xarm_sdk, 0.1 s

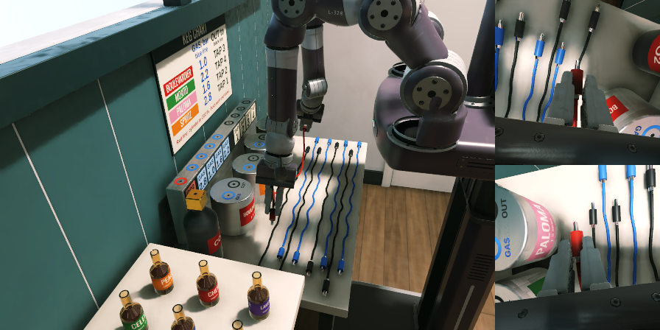R 380 -283 141, 21 -46 -86, -98 -10 -18, 14. L 371 206 149, 6 24 -97, 99 11 9, 14. Base. Camera 170 891 740, 30 -79 -54, -95 -31 -7
right.set_servo_cartesian([380.0, -282.9, 141.2, -168.3, -28.0, -89.6])
right.set_gripper_position(125)
left.set_servo_cartesian([371.4, 205.5, 149.3, 174.7, -13.2, 97.4])
left.set_gripper_position(130)
base.move(0.0, 0.0, 0.0)

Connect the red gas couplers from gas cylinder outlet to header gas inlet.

right.set_servo_cartesian([405.5, -220.8, 160.1, -163.3, -21.6, -93.3])
right.set_gripper_position(0)
left.set_servo_cartesian([372.9, 217.5, 177.7, 173.3, -4.6, 104.9])
left.set_gripper_position(3)
base.move(0.1, 0.0, 0.0)
